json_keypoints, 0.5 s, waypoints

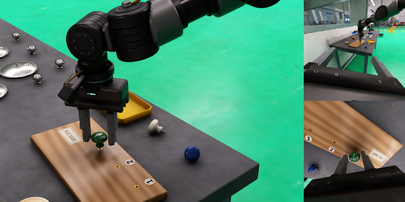R 647 -525 46, 0 0 -100, 57 -82 0, 41. L 442 82 206, 44 -89 -7, -87 -41 -26, 110. Camera 1110 162 586, -57 -66 -49, -75 66 0
{"right": {"points": [647.6, -525.4, 165.7, 630.0, -500.5, 45.7, 664.4, -550.4, 45.6]}, "left": {"points": [388.7, 189.2, 214.2, 385.1, 55.2, 188.6, 498.6, 108.7, 222.9]}}

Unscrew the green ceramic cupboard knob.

{"right": {"points": [648.2, -525.7, 165.9, 640.3, -504.2, 46.0, 655.3, -547.2, 45.9]}, "left": {"points": [389.0, 189.1, 214.0, 385.5, 55.1, 188.4, 498.9, 108.5, 222.8]}}
